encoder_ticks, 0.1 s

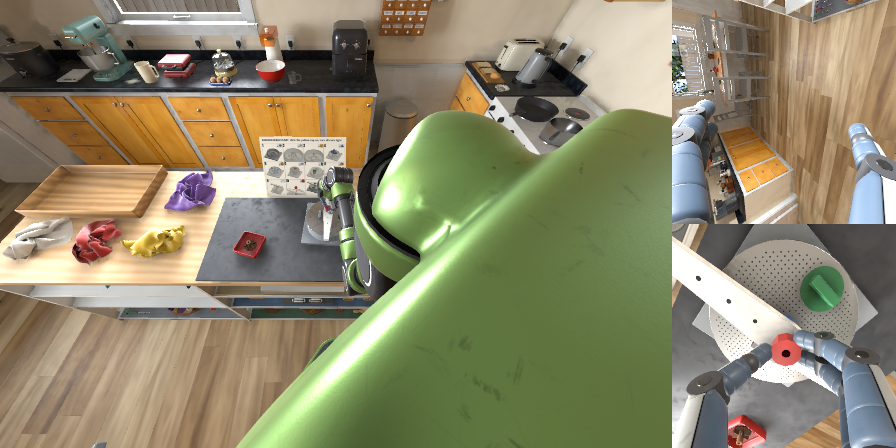R joints 44 10 96 22 -73 146, 468 -538 142, -1 1 -100, -98 18 1, 21, tips 0 -19 145, 12 18 146, -12 20 147. L joints 30 -18 140 0 -107 0, 408 407 267, 71 41 -57, -49 -28 -82, 126, tips 0 75 145, 12 -74 147, -12 -74 147. Torso joints 768. Base. Head -54 56. Camera 74 -59 922, 33 -45 -83, -81 -59 0
2547,2163,3142,2296,1214,3714,21,0,-19,145,12,18,146,-12,20,147,2386,1849,3638,2047,832,2051,126,0,75,145,12,-74,147,-12,-74,147,768,0,0,2048,1436,2683

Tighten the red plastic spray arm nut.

2512,2143,3167,2134,1282,3966,5,0,-11,142,12,13,145,-12,10,144,2387,1849,3637,2047,832,2050,126,0,75,145,12,-74,147,-12,-74,147,768,0,0,2048,1437,2683
